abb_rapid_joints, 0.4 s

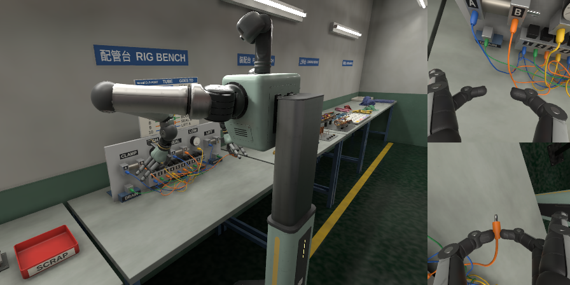R joints 106 34 -128 121 -66 13 10, 359 -210 152, -28 -9 -96, -91 34 23, 7, tips 0 -16 129, 23 95 135, 0 9 131, -23 101 131. L joints 101 53 -119 134 -70 -35 -95, 465 259 181, 44 8 -90, 14 -99 -2, 38, tips 0 28 129, 23 -96 135, 0 -27 131, -23 -102 129. Torso joints 870. Base. Camera -458 796 637, 67 -68 -29, -72 -70 -2
T_ROB_R: MoveAbsJ [106.3,34.2,-128.2,120.8,-66.4,12.7,9.6], vmax, fine, tool0;
T_ROB_R: g_MoveTo 7.4;
T_ROB_R: Set_thumb [0.0,-15.8,128.7];
T_ROB_R: Set_index [23.0,95.4,135.4];
T_ROB_R: Set_middle [0.0,9.3,130.8];
T_ROB_R: Set_ring [-23.0,100.9,130.8];
T_ROB_L: MoveAbsJ [101.4,53.2,-119.4,134.1,-69.6,-35.5,-95.0], vmax, fine, tool0;
T_ROB_L: g_MoveTo 37.5;
T_ROB_L: Set_thumb [0.0,28.2,129.4];
T_ROB_L: Set_index [23.0,-96.2,134.6];
T_ROB_L: Set_middle [0.0,-27.0,130.8];
T_ROB_L: Set_ring [-23.0,-102.1,129.4];
Set_torso [869.7];
Set_base [0.0,0.0,0.0];

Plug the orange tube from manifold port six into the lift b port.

T_ROB_R: MoveAbsJ [113.0,45.8,-128.5,127.5,-67.9,0.0,-24.6], vmax, fine, tool0;
T_ROB_R: g_MoveTo 0.0;
T_ROB_R: Set_thumb [0.0,0.7,118.0];
T_ROB_R: Set_index [23.0,98.2,132.8];
T_ROB_R: Set_middle [0.0,-15.8,110.9];
T_ROB_R: Set_ring [-23.0,100.7,131.1];
T_ROB_L: MoveAbsJ [98.6,53.7,-121.4,138.0,-71.5,-27.2,-80.4], vmax, fine, tool0;
T_ROB_L: g_MoveTo 36.0;
T_ROB_L: Set_thumb [0.0,28.3,130.2];
T_ROB_L: Set_index [23.0,-100.3,130.8];
T_ROB_L: Set_middle [0.0,-25.9,130.7];
T_ROB_L: Set_ring [-23.0,-102.4,129.2];
Set_torso [868.8];
